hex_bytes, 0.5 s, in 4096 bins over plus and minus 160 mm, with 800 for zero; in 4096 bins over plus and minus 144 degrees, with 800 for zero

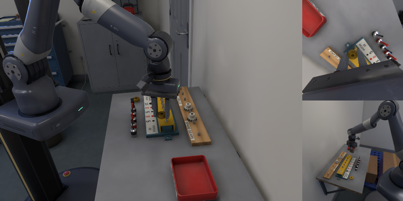R 7 405 612, 0 100 0, -95 -1 32, 28. Base. Camera 502, -3 50 87, 100 7 0

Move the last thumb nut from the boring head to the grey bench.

9DB843A0B800801AADFFF800800800
